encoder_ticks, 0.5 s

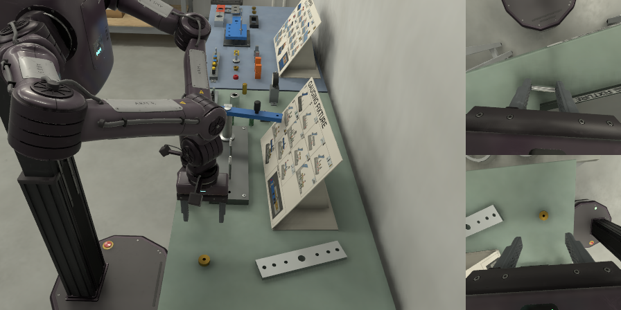R joints 108 65 -127 113 -68 -1 46, 408 -314 1042, -1 0 -100, -100 1 1, 72. L joints 67 -5 -110 74 -66 -17 146, 361 -83 884, 0 0 -100, 38 92 0, 41. Torso joints 903. Base. Camera 464 -946 1754, 1 77 -64, 100 1 3
3271,2789,607,3339,1272,2034,2575,72,2810,1995,797,2884,1293,1852,3710,41,903,0,0,2048

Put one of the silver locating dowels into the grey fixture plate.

3271,2789,607,3339,1272,2034,2575,72,2801,1992,791,2869,1304,1850,3699,31,903,0,0,2048
